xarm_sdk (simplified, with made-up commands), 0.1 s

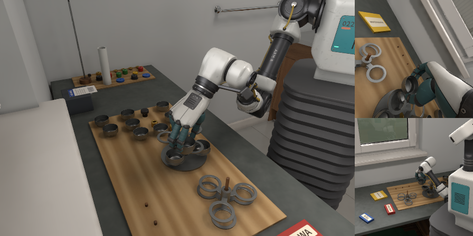R 535 -312 912, -1 -19 -98, 99 -12 2, 48, tips 15 14 124, 24 78 125, 6 77 125, -10 41 57, -22 41 52. Base. Camera 1007 -39 1320, -72 -46 -52, -53 85 0
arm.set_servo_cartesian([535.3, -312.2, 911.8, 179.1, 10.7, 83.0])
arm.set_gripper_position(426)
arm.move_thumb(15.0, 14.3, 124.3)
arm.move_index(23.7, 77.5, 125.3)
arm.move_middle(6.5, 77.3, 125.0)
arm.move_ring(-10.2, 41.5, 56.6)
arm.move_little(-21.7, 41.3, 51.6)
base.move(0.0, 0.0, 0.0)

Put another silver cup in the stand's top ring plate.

arm.set_servo_cartesian([503.9, -312.0, 910.1, 179.8, 11.1, 77.1])
arm.set_gripper_position(291)
arm.move_thumb(16.0, 28.2, 122.2)
arm.move_index(22.7, 68.7, 124.3)
arm.move_middle(6.5, 72.7, 124.2)
arm.move_ring(-9.8, 43.1, 55.9)
arm.move_little(-21.6, 42.0, 50.9)
base.move(0.0, 0.1, 0.0)
